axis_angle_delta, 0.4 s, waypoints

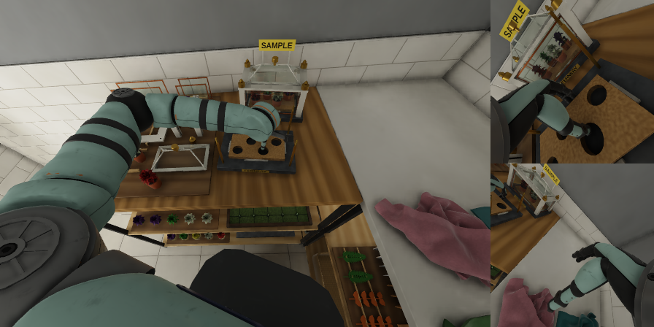R 427 -301 286, 0 0 -100, 98 20 0, 81, tips 13 -10 103, 18 89 104, 3 90 105. L 546 128 36, 1 3 -100, -97 -23 -2, 54, tips 13 -6 105, 20 -72 106, 5 -72 105. Base. Head 20 47. Camera 155 26 492, 50 24 -83, 34 -94 -6

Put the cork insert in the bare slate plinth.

right position: 0.0 0.0 0.0; thumb: 0.0 0.0 0.0; index: 0.0 0.0 0.0
left position: -0.1 -0.1 -0.1; rotation: -0.70 -0.58 -0.42 0.5; gripper: 3.6; thumb: 0.1 -1.6 -0.2; index: 0.0 0.9 -0.1; middle: 0.0 0.8 -0.1
base: 0.0 0.0 0.0
head: -0.1 0.0
